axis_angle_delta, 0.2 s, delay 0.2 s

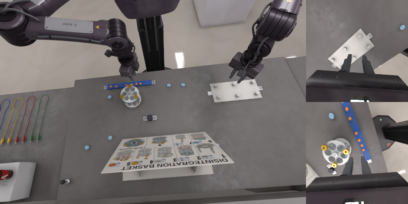R 300 -137 137, 0 0 -100, -92 39 0, 22. L 420 338 156, 0 0 -100, -77 -64 0, 30. Base. Camera 746 -42 790, -40 -2 -92, 14 99 -9

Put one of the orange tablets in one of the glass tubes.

right position: -2.3 2.7 -5.4; rotation: -0.01 0.01 1.00 26.0
left position: 0.0 0.0 0.0
base: 0.0 0.0 0.0
